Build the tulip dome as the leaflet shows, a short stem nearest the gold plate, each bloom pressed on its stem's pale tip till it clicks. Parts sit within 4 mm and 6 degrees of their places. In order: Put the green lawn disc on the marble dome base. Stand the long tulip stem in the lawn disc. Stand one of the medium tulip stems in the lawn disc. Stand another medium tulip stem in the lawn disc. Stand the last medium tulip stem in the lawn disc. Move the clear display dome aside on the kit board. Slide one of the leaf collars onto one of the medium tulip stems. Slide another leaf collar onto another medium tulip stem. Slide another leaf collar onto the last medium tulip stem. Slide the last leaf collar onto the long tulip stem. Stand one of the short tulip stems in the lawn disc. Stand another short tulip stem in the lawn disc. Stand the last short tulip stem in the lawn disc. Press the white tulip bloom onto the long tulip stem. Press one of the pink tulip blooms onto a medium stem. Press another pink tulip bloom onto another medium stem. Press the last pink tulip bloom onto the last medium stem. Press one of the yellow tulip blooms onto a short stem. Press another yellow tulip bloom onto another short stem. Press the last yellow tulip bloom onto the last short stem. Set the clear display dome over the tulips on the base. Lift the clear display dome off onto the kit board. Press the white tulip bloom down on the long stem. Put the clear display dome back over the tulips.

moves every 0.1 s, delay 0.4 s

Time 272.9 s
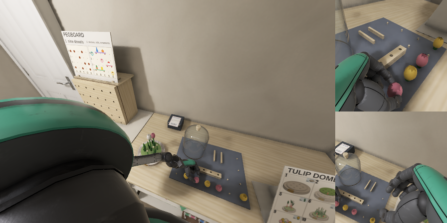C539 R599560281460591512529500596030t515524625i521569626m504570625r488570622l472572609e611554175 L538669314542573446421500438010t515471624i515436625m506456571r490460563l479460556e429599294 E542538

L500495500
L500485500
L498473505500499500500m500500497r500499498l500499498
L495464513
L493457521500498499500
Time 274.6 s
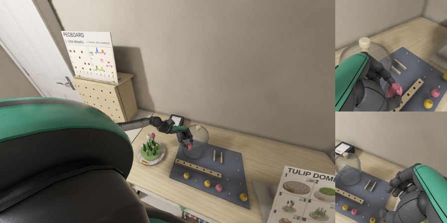C539 R599560281460591512529500596030t515524625i521569626m504570625r488570622l472572609e611554175 L522624341546573450426500433011t515472624i515436625m507455563r490458556l478458551e409574307 E542538

L450501532499498500500
L449503530500498500500e496501494
L448505527500498501500e497500496
L447509522500498501500e497500495
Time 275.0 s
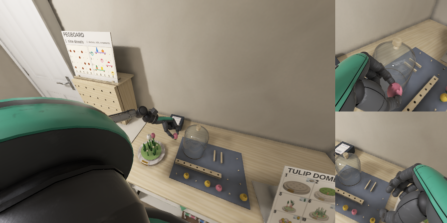C539 R599560281460591512529500596030t515524625i521569626m504570625r488570622l472572609e612554175 L503622355548573451428501430011t515472624i515436625m507455563r490458556l478458551e405573302 E542538

L446511516500498500500
L445516509500498500500
L447520502500498501500
L457521496499498501500
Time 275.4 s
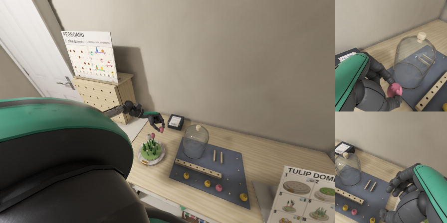C539 R599560281460591512529500596030t515524625i521569626m504570625r488570622l472572609e612554175 L483623366549573453430500428011t515472624i515436625m507455563r490458556l478458551e404573300 E542538

L474521492
L491521490
L504520490
L508514492
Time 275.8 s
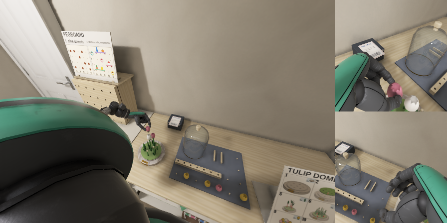C539 R599560281460591512529500596030t515524625i521569626m504570625r488570622l472572609e612554175 L462630369551573455433500426011t515472624i515436625m507455563r490458556l478458551e403575296 E542538

L506506495
hold
L500500500
Le498496501
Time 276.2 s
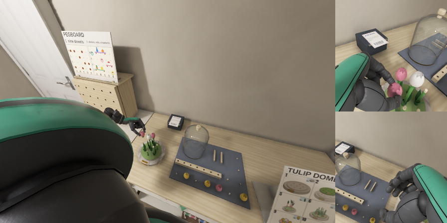C539 R599560281460591512529500596030t515524625i521569626m504570625r488570622l472572609e612554175 L459638366551573454433500425011t515472624i515436625m507455563r490458556l478458551e404578293 E542538

hold
hold
hold
L500500498
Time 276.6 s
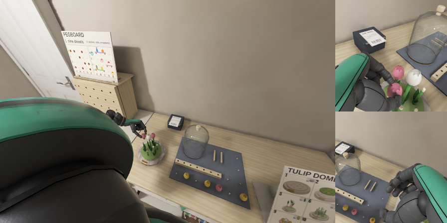C539 R599560281460591512529500596030t515524625i521569626m504570625r488570622l472572609e612554175 L460639365551573454433500426011t515472624i515436625m507455563r490458556l478458551e404578293 E542538

L499500495
L499501494
L499501494
L500501494
L499501494
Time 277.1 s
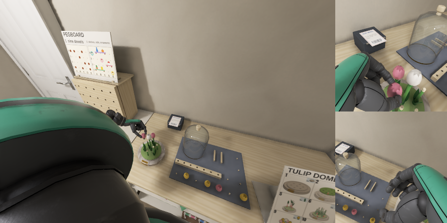C539 R599560281460591512529500596030t515524625i521569626m504570625r488570622l472572609e611554175 L459639364551573454433500426011t515472624i515436625m507455563r490458556l478458551e403578293 E542538

L500500494
L499500494
L499500495
L499501495
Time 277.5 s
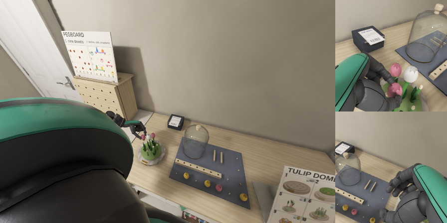C539 R599560281460591512529500596030t515524625i521569626m504570625r488570622l472572609e612554175 L459639362551573454433500426011t515472624i515436625m507455563r490458556l478458551e402578290 E542538

L500502495
L500503496
L500504498
L500505499
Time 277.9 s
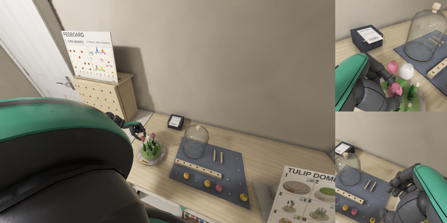C539 R599560281460591512529500596030t515524625i521569626m504570625r488570622l472572609e612554175 L459639360551573454433500426011t515472624i515436625m507455563r490458556l478458551e402578288 E542538

L500505500
L500499500
hold
hold
